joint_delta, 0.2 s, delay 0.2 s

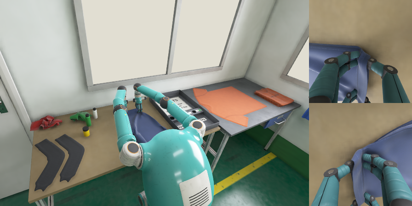R joints 127 24 -78 25 98 -101 -150, 661 -67 818, -15 0 -99, -99 1 15, 5, tips 0 -11 143, 12 12 144, -12 12 145. L joints 133 24 -108 25 -54 95 26, 662 72 818, -15 0 -99, 99 -1 -15, 5, tips 0 11 142, 12 -10 143, -12 -12 144. Torso joints 300. Base. Camera -443 450 1727, 71 -44 -55, -48 -88 8

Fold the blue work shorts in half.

R492526504557502504531495t500518491i500485495m500485494 L506523500552500484522495t500483492i500512496m500513495 B500500500
